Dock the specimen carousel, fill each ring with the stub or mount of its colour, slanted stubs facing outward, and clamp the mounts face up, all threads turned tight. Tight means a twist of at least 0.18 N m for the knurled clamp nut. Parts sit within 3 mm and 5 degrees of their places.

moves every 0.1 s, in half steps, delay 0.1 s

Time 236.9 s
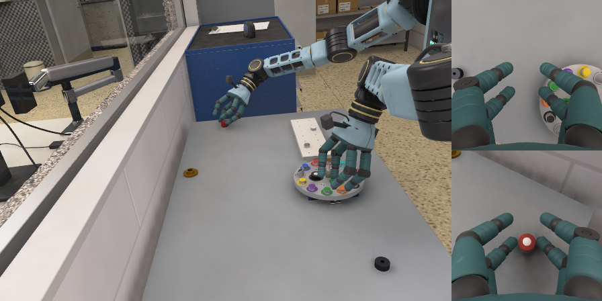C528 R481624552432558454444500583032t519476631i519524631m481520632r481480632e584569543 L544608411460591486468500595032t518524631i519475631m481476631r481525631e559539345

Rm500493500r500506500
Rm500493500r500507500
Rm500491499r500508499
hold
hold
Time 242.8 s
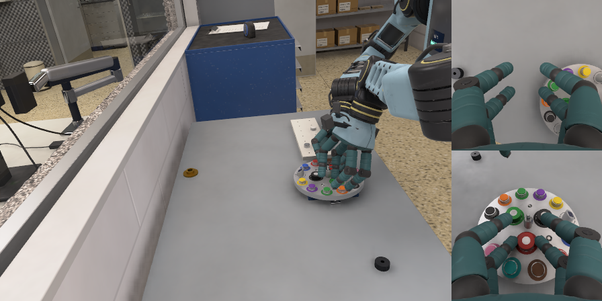C528 R552619449463558427411500545036t519474631i519526631m481519634r481479634e617578550 L544608411460591487468500595032t518524631i519475631m481476631r481525631e559539345

R502488499m500503500
R498478501m500503500r500498500
R477472506498502501500m500508499r500495499
R450476514496506501500m500505498r500497498
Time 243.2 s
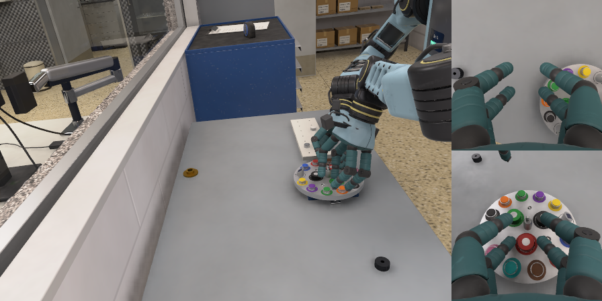C528 R551617449463558427411500545032t519476631i519524631m481522634r481476633e617578550 L544608411460591486468500595032t518524631i519475631m481476631r481525631e559539345

R417482523495510504500m500502498r500499498
R396488529491514505500m500499498
R384494533489516506500m500498499r500502499
R381496534490520508500
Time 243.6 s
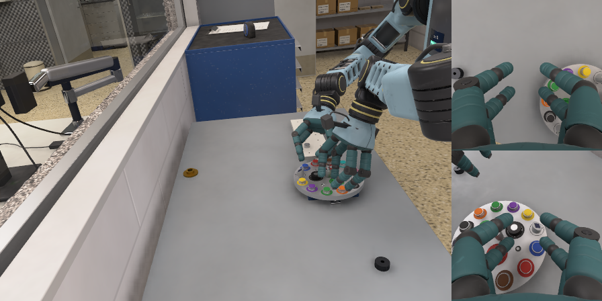C528 R537615453458554427413500550032t519476631i519524631m481525632r481475631e612578550 L544607411460591486468500595032t518524631i519475631m481476631r481525631e559539345

R379498535490522508500
R379500535489522510500
R381504534489524510500
R381504536489524510500
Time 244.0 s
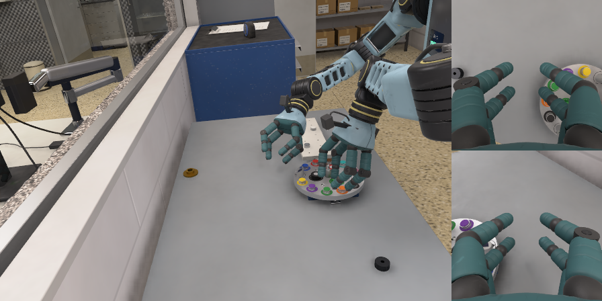C528 R515614458447547429420500560032t519476631i519524631m481525631r481475631e604580546 L544607411460591486468500595032t518524631i519475631m481476631r481525631e559539345

R381506536489526510500
R381506536489526510500
R381508534491526512500e445510452
R381510534491524512500e441508447
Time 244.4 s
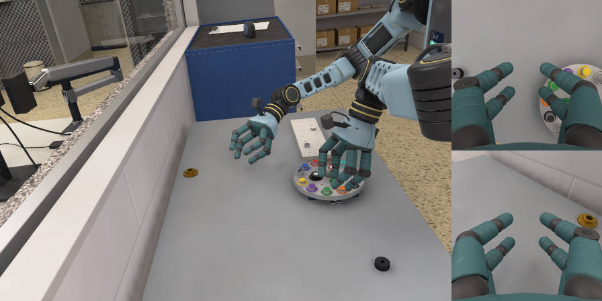C528 R494615465435539434429501571032t519476631i519524631m481525631r481475631e597583539 L544607411460591486468500595032t518524631i519475631m481476631r481525631e559539345

R381512534493522511500
R381512534493522511500
R384514533495520510500
R392518530494518508500
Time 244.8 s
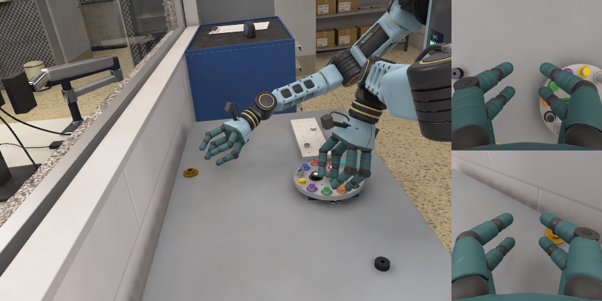C528 R472617471425532441438500579032t519476631i519524631m481525631r481475631e587585529 L544608411460591486468500595032t518524631i519475631m481476631r481525631e559539345

R417520523496514506500
R443522514
R470516506501506502500
R489508500
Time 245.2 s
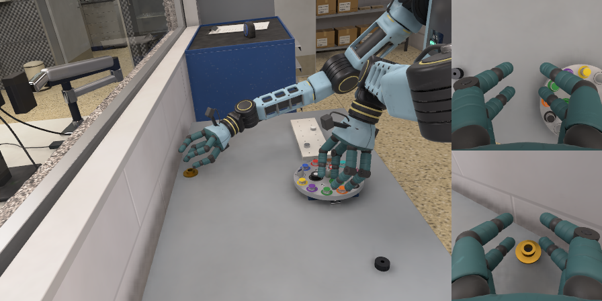C528 R458620475421528446444500583032t519476631i519524631m481525631r481475631e576584513 L544608411460591486468500595032t518524631i519475631m481476631r481525631e559539345

hold
hold
hold
R502510499t500502499i500496499m500496499r500504499
R503520497t500506499i500491498m500491498r500509498
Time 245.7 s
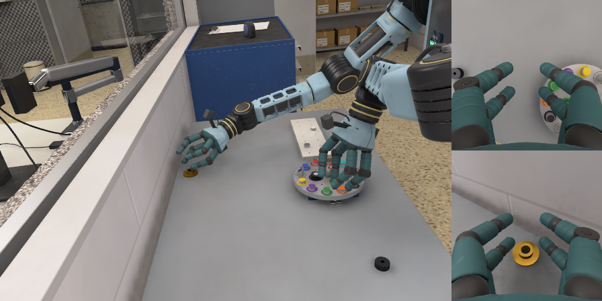C528 R457621475420528447445500583032t519476631i519524631m481525631r481475631e575583511 L544607411460591487468500595032t518524631i519475631m481476631r481525631e559539345

R503526497t500502499i500497499m500496499r500503499
R504526499t500499501i500502501m500501501r500499501
R504518499m500504501
Rr500497501
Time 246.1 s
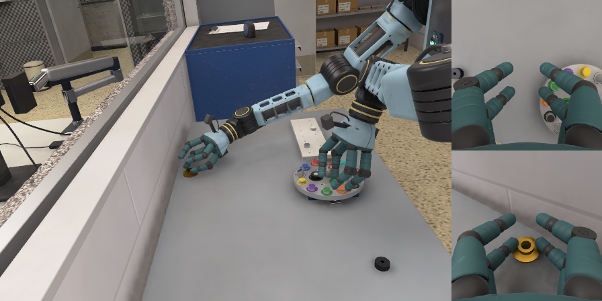C528 R457625474420528447445500583025t519479630i519520630m481520630r481480630e573582507 L544608411460591487468500595032t518524631i519475631m481476631r481525631e559539345

hold
R504500499r500498500
Rm500501500
hold
Rt500506500i500494500m500495500r500504501
Rm500495500
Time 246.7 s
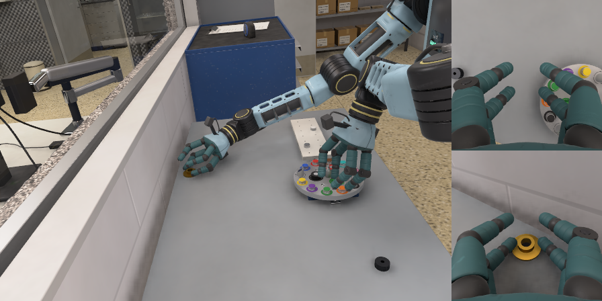C528 R457626474420528447445500583030t519477631i519523631m481523631r481479631e573582506 L544608411460591487468500595032t518524631i519475631m481476631r481525631e559539345

Rt500506500
Rt500506500i500494500m500494500r500505500
Rt500506500i500494500m500494500r500506500
Rt500506500i500494500r500507500
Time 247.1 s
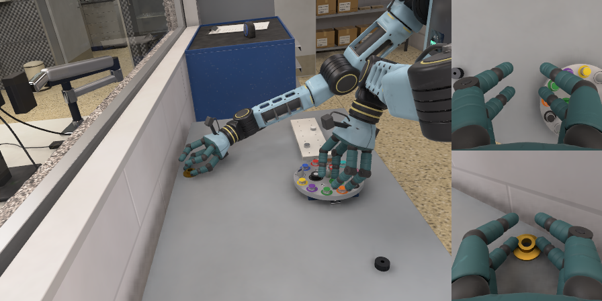C528 R457626474420528447445500583017t519483631i519517631m481520631r481481632e573582506 L544607411460591487468500595032t518524631i519475631m481476631r481525631e559539345

Rt500506499i500494499m500499499r500501499
Rt500506500i500494500
Rt500505500i500494500m500499499
Rt500505500i500495500
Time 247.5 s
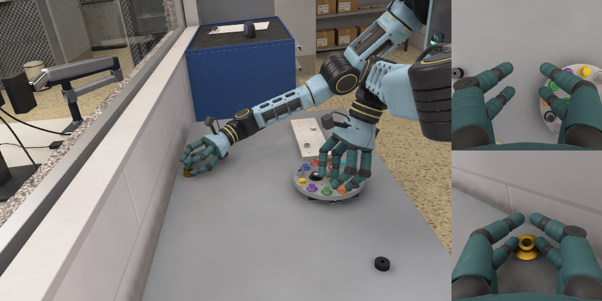C528 R457626474420528447445500583003t519491631i519510631m481519631r481482632e573582506 L544607411460591487468500595032t518524631i519475631m481476631r481525631e559539345

Rt500501499i500498499m500497499r500504499
Rt500504497i500493496m500491497r500510497
hold
Rt500503499i500495498m500493498r500508498
Rt500502499i500497498m500494498r500507498
Rt500502500i500497499
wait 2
Rt500502499
R503494501
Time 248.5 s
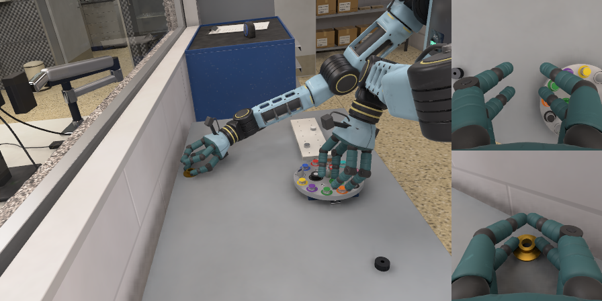C528 R457626474420528447445500583000t519494631i519507631m481519631r481482631e573582506 L544607411460591487468500595032t518524631i519475631m481476631r481525631e559539345

R504484501
R516472496500496500500r500506498
R540464488500492500500
R568462478500484500500
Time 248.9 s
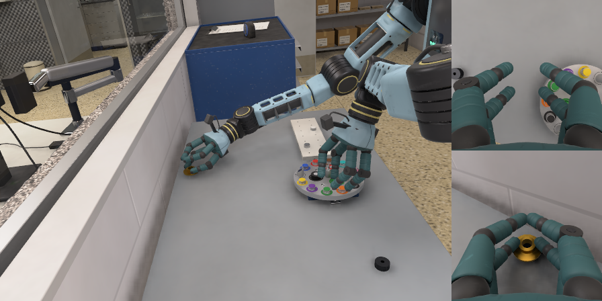C528 R458623474420528446444500583000t519494630i519507631m481518631r481483631e574583508 L544608411460591487468500595032t518524631i519475631m481476631r481525631e559539345

R597466467498476501500e564524577
R611470460498466501500e565516574
R619472458498460501500
R619474459500458500500
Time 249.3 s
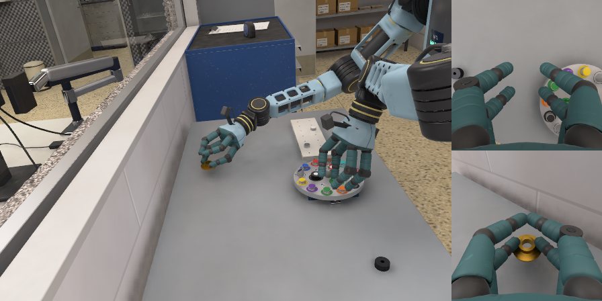C528 R474618469429528436433500574000t519494631i519507631m481518631r481483631e585587521 L544607411460591487468500595032t518524631i519475631m481476631r481525631e559539345

R619476459500454500500
R617478460498452501500
R616478461498452501500
R614480461498452501500
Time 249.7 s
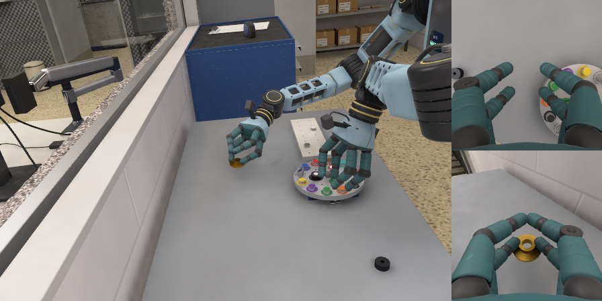C528 R495614461448528420416500555000t519494631i519507631m481518631r481483631e594588531 L544607411460591487468500595032t518524631i519475631m481476631r481525631e559540345

R614480461498452501500
R614480461498452501500e519490523
R616482461500452500500
R615484459500454500500
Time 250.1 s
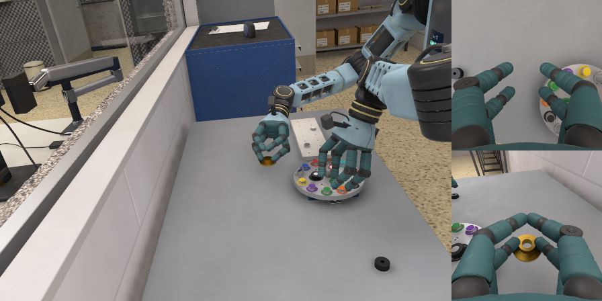C528 R515611454471528408405500530000t519494631i519507631m481518631r481483631e600588535 L544607411460591487468500595032t518524631i519475631m481476631r481525631e559539345

R617486458498456501500
R615488459498460501500
R613490460498464501500
R598496465500470500500
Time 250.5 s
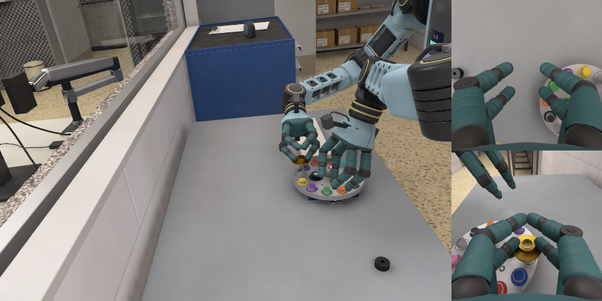C528 R535609447494528404400500506000t519494631i519507631m481518631r481483631e604586538 L544608411460591487468500595032t518524631i519475631m481476631r481525631e559539345

R576502475500478500500
R550504484
R526504491498492501500
hold
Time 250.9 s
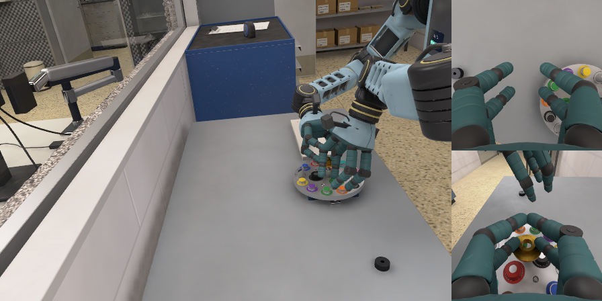C528 R548610443505528404400500495000t519494631i519507631m481518631r481483631e607586540 L544607411460591487468500595032t518524631i519475631m481476631r481525631e559539345

hold
R500498500
hold
hold
R502502499
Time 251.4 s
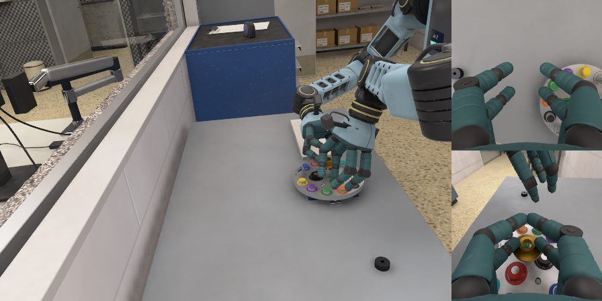C528 R548610443507527404400500493000t519494631i519507631m481518631r481483631e607587539 L544608411460591487468500595032t518524631i519475631m481476631r481525631e559539345

R501508497
R501516497
R502522499
R502526499
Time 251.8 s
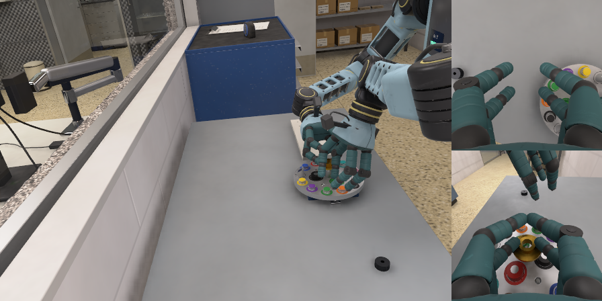C528 R548612443507527404400500493000t519494631i519507631m481518631r481483631e607587539 L544608411460591487468500595032t518524631i519475631m481476631r481525631e559539345

R502528499
hold
R502510499
hold
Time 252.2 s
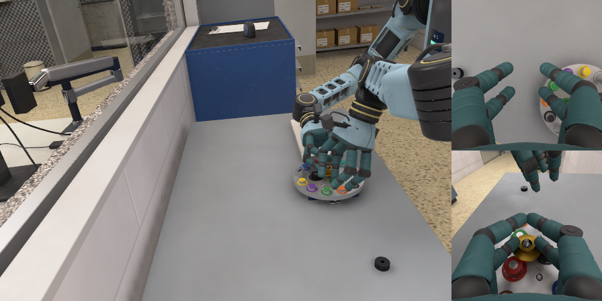C528 R548616443507527404400500493000t519494631i519507631m481518631r481483631e607588537 L544607411460591487468500595032t518524631i519475631m481476631r481525631e559539345

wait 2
Ri500497498 Lt500501500i500499500m500499500r500501500
Rt500497500i500502499m500497499r500503499
Rt500489501i500510501m500502500r500498500
Rt500484501i500515501m500505500r500495500
Ri500514501m500505500r500494500
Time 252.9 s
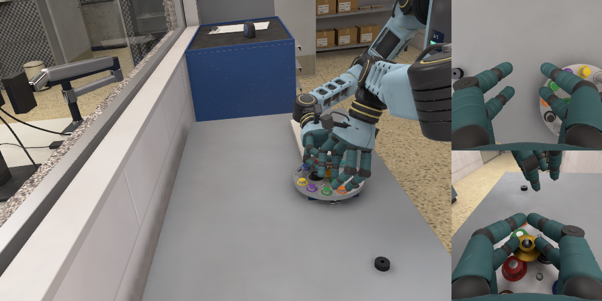C528 R548616443507527404400500493002t519491631i519509630m481518631r481482631e607588537 L544608411460591487468500595033t518525631i519475631m481475631r481525631e559539345

Rt500492500
hold
Rr500499500
R502496499 L503500497500498500500
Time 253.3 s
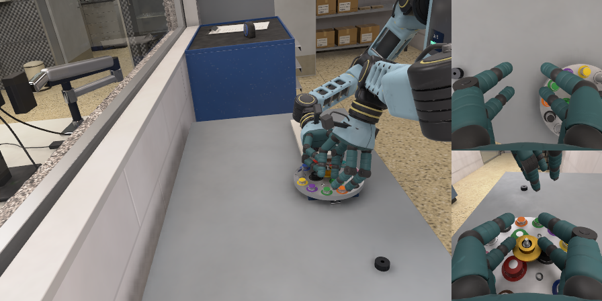C528 R548616443507527404400500493029t519477631i519522631m481523631r481477631e607588537 L544608411460591487468500595034t518525631i519475631m481475631r481525631e559539345

R502488499 L507504485502492495500
R503476503 L513508472504486488500
R514468522 L517512460507478483500
R531464546e528466549 L519514453509472478500
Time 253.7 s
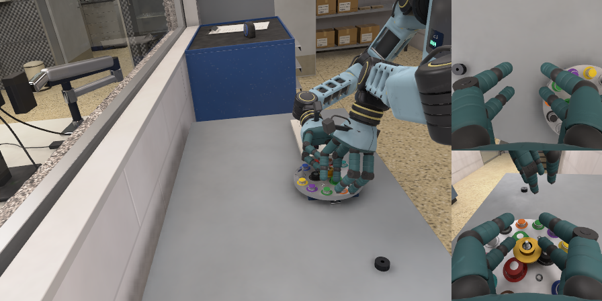C528 R548614443506527404400500493029t519477631i519523631m481523631r481477631e607588538 L545609408465592486463500593034t518525631i519475631m481475631r481525631e560540343

R550468575 L519514451513468476500
R565470598500500500500 L520516448515466476500
R573476610 L521518446515466476500
R575478613 L521520441515466478500
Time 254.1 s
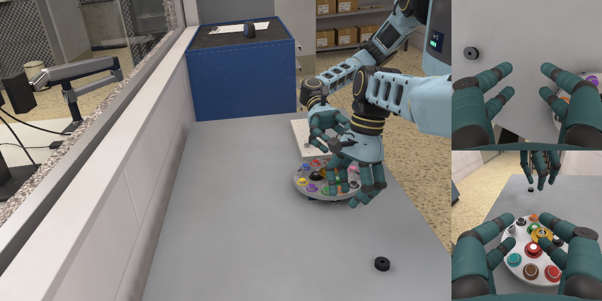C528 R556608457506528404400500494030t519477631i519523631m481523631r481477631e615580548 L549612400481597488446500584034t518525631i519475631m481475631r481525631e567541334

R577482615 L524524430517466477500
R577484613 L527530420518466479500
R575486607e563402533 L532536416515472484500
R571488602e587456501 L532540418510480488500
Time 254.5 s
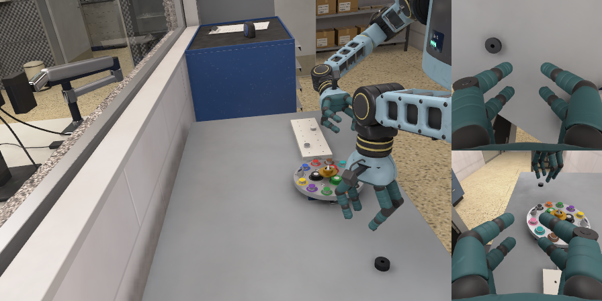C528 R569606477505528404400500495030t519477631i519523631m481523631r481477631e627561560 L553616388496600496430500572034t518525631i519475631m481475631r481525631e580541323

R571492604498498501500e614506470 L528540430506488494500
R573498608e616532450 L520536450
R561506593e594538447 L513524472
R546512570e561534457 L506512487
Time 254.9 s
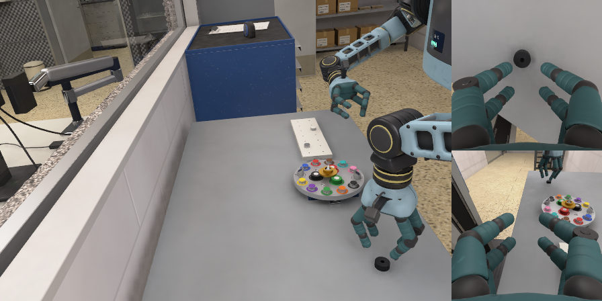C528 R581604494505528404400499494030t519477631i519523631m481523631r481477631e645557558 L558623377500600500425500566034t518525631i519475631m481475631r481525631e594541315

R527512541e530524472
Re512514487
L500500500500498500500
R503500501
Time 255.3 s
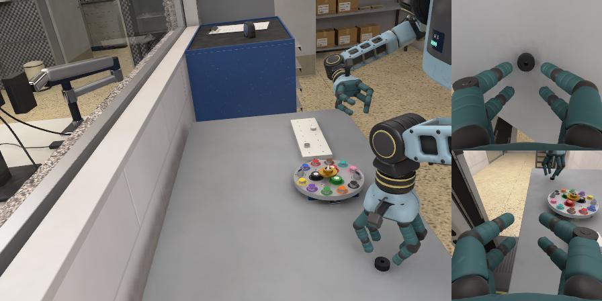C528 R585606501506528404400500494030t519477631i519523631m481523631r481477631e653562552 L558624376500600500425500566034t518525631i519475631m481475631r481525631e595541315

hold
L502500499
L502504499
L504514501
L507524502
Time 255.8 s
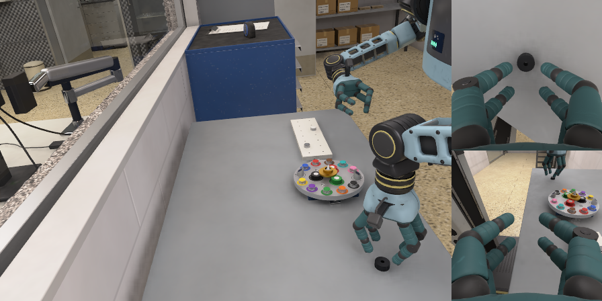C528 R585606502506528404400500494030t519477631i519523631m481523631r481477631e653562552 L558624376500600500425500566034t518525631i519475631m481475631r481525631e595542315

L507528502
L504526501
hold
hold
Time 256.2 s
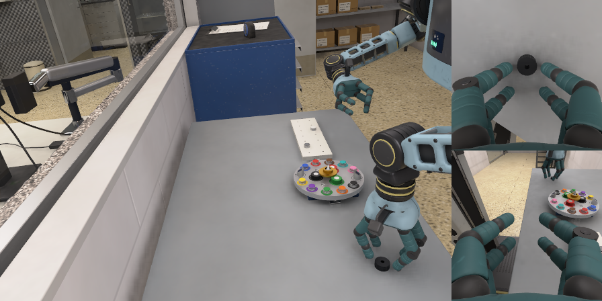C528 R585606502506528404400500494030t519477631i519523631m481523631r481477631e653562552 L559629376500600500425500566034t518525631i519475631m481475631r481525631e594543316

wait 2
Lt500495500i500505500m500505500r500495500
L499500498
Lt500495500i500505500m500505500r500495500
Lt500495500i500505500m500505500r500495500
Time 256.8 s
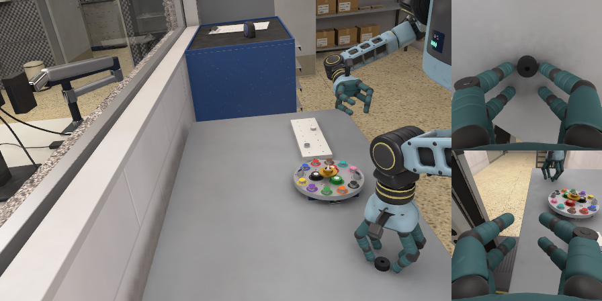C528 R585606502506528404400500494030t519477631i519523631m481523631r481477631e653562552 L559629376500600500425500566028t518521631i519477631m481478631r481523631e594543316

Lt500499500i500502500m500502500r500498500
Lt500495499i500508498m500508498r500492498
Lt500491496i500515494m500514494r500486494
Lt500487495i500520492m500518492r500482492
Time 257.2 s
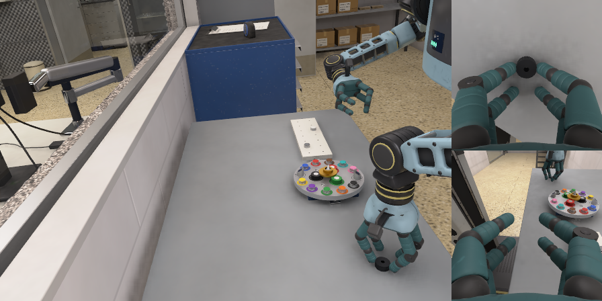C528 R585606502506528404400500494030t519477631i519523631m481523631r481477631e653562552 L559629376500600500425500566022t518519631i519480631m481482631r481518631e594543316

L502494499r500486494
L502484499t500487496i500520493m500509497r500491497
L501472508500498500500t500488496e494488502
L496466531500494500500i500519493m500506498r500494498
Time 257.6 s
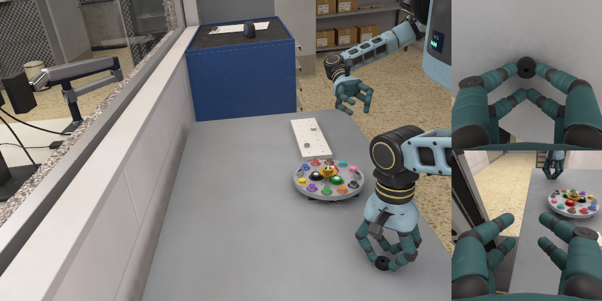C528 R585606502506528404400500494030t519477631i519523631m481523631r481477631e653562552 L559629376500600500425500566019t518517630i519482631m481494626r481506626e594543316

L494464560500486500500t500490496i500517493m500504498r500496498
L489464587500478500500t500492498i500514495m500501500r500499500
L487466607500468500500t500493498i500512496m500499500r500501500
L485468618500462500500t500494499i500510497m500498501r500502501
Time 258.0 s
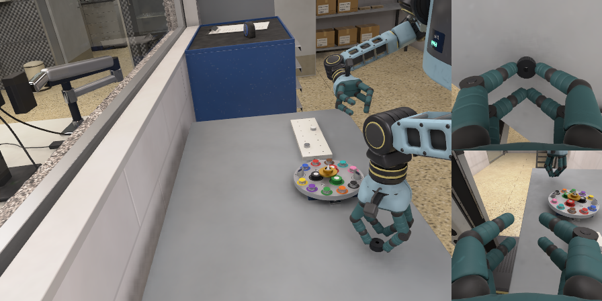C528 R585606502506528404400500494030t519477631i519523631m481523631r481477631e653562552 L558623385500600500420500560019t518517630i519482631m481494627r481506627e587542319

L486472622502460499500t500495498i500509497m500497501r500503501
L486474620502458499500i500508497m500497501r500503501e408512593
L485476618502456499500t500496499i500507498m500496502r500504502e417510600
L485478618501456502500t500495499m500498501r500502501
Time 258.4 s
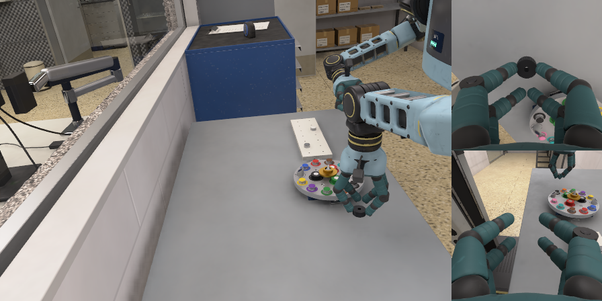C528 R585606502506528404400500494030t519477631i519523631m481523631r481477631e653562552 L554618405500600500408501540020t518518631i519482631m481491628r481509628e569545332

L483480619501456502500t500493498i500512496m500503499r500497499
L483482619503458501500
L483482619503460501500t500492498r500497499
L485486614503464501500t500493498i500510497m500500501r500500501
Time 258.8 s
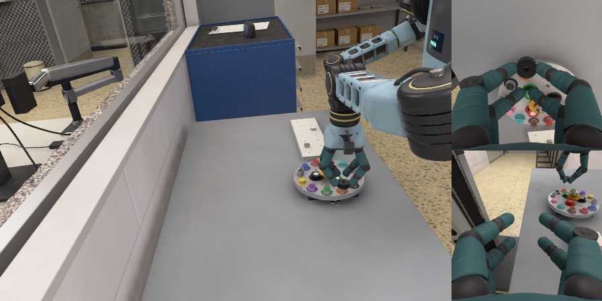C528 R585606502506528404400500494030t519477631i519523631m481523631r481477631e653562552 L551614426500600499401500515020t518518631i519482631m481491628r481509628e557547351

L488492602503470501500t500495499i500509498m500498501r500502501
L492502577503478501500t500496499i500507498m500496501r500504501
L495506551t500497499i500506498m500495501r500505501
L498506524501494502500i500505498
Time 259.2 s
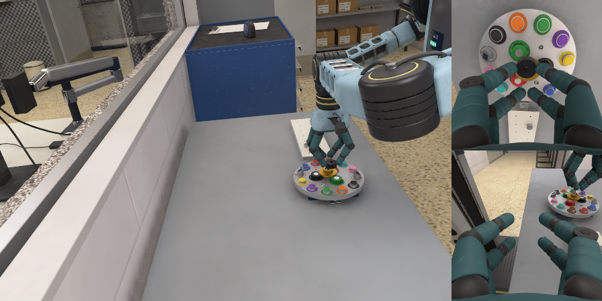C528 R585606502506528404400500494030t519477631i519523631m481523631r481477631e653562552 L548613444500600499400500496020t518518631i519481631m481491629r481510629e552550368

Lt500497499m500496501r500504501
L500500500t500496499i500506498m500499500r500501500
Lt500494498i500510497m500504499r500496499
Lt500492498i500513496m500507498r500493498
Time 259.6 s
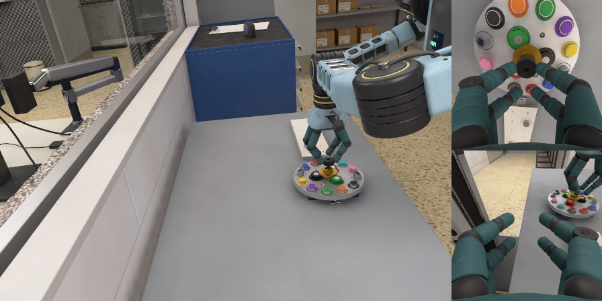C528 R585606502506528404400500494030t519477631i519523631m481523631r481477631e653562552 L548614448500600500400500493020t518518631i519481631m481487630r481514630e552550372

Lm500507498r500493498
L501502497t500493498i500512496m500503499r500497499
L501506497t500495498i500509497m500499500r500501500
L501510497t500496499i500507498m500496502r500504502
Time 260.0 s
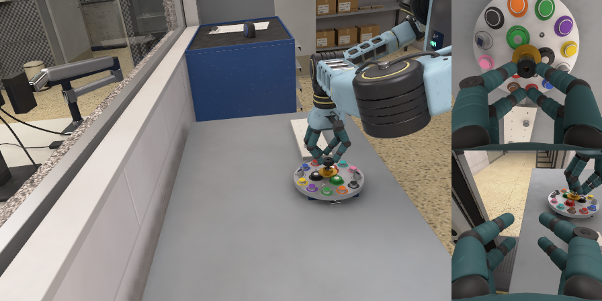C528 R585606502506528404400500494030t519477631i519523631m481523631r481477631e653562552 L548614448500600500400500493019t518517631i519481631m481493628r481508628e552550372

L501512497t500497499i500506499m500495502r500505502
L501510497i500505499m500495502r500505502
L501506497t500497499i500504499m500496501r500504501
Lm500497501r500503501
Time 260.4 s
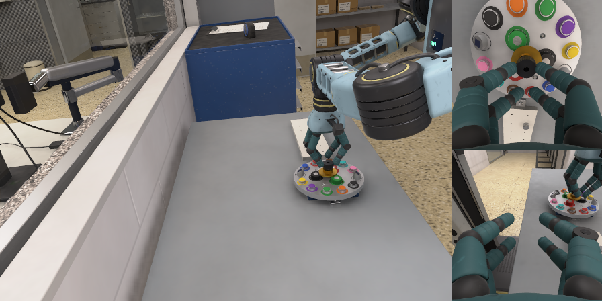C528 R585606502506528404400500494030t519477631i519523631m481523631r481477631e653562552 L548616447500600500400500493020t518518631i519481632m481488630r481512630e552551372

Lt500498500
hold
hold
L504500499500512500500t500496499i500507498m500502499r500498499
L506500498500528500500t500492497i500514495m500508497r500492497
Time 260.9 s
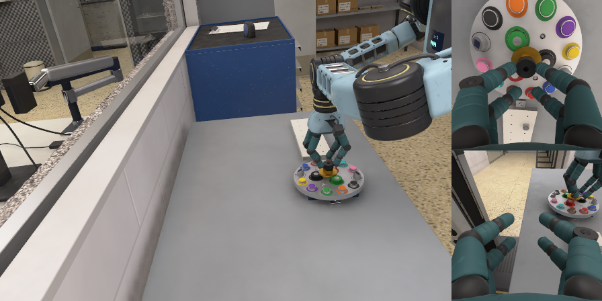C528 R585606502506528404400500494030t519477631i519523631m481523631r481477631e653562552 L548616447500600500400500494021t518518632i519480632m481486631r481515631e552551372

L512500498502564499500t500487495i500521491m500515493r500485493
L516500496502598499500t500486494i500523490m500516493r500484493
L519500493500622500500t500485494i500524490m500512494r500488494
L519498489500632500500t500486495i500523491m500509496r500491496
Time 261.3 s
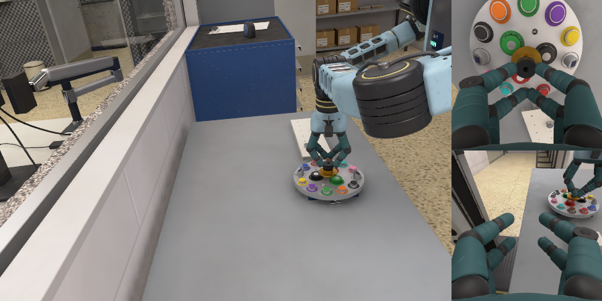C528 R585606502506528404400500494030t519477631i519523631m481523631r481477631e653562552 L550616447500600500406500534018t518516631i519481631m481494627r481506627e552550371

L518498485500636500500t500487495
L515498482500636500500
L512500479500636500500e497474486
L507500478500636500500
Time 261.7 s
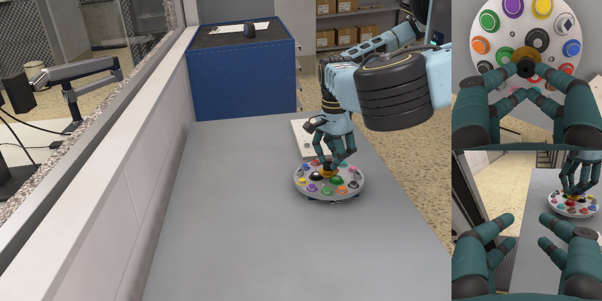C528 R585606502506527404400500494030t519477631i519523631m481523631r481477631e653562552 L552616445500600500459500591018t518516631i519481631m481494627r481506627e552547370

L503500478500636500500i500521491m500507496r500492496
L498500477500636500500
L494498479500636500500t500488496i500521492m500507497r500493497
L491498480500636500500
